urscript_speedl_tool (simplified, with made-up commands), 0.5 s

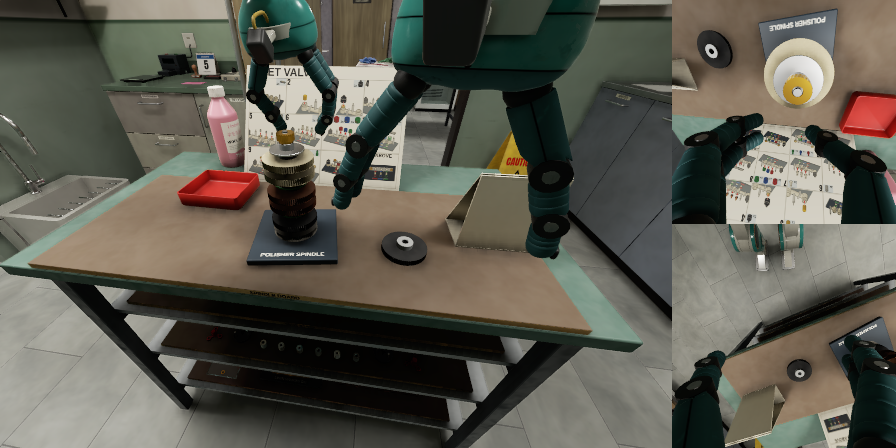R 76 111 167, 0 100 0, -88 0 47, 126, tips 0 -75 146, 12 74 147, -12 74 147. L -53 107 397, 13 97 23, -98 9 16, 46, tips 0 32 145, 12 -31 147, -12 -31 147. Base. Camera 306, 0 60 80, 100 0 0

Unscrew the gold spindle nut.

right: speedl(in_tool([0.000, 0.000, 0.000, 0.00, 0.00, 0.00]), a=5)
right: rq_move(0)
right: set_thumb([0.000, 0.000, 0.000])
right: set_index([0.000, 0.000, 0.000])
right: set_middle([0.000, 0.000, 0.000])
left: speedl(in_tool([0.053, 0.013, -0.079, -0.15, 0.38, 0.00]), a=5)
left: rq_move(161)
left: set_thumb([0.000, 0.000, 0.000])
left: set_index([0.000, 0.000, 0.000])
left: set_middle([0.000, 0.000, 0.000])
set_base([0.000, 0.000, 0.000])
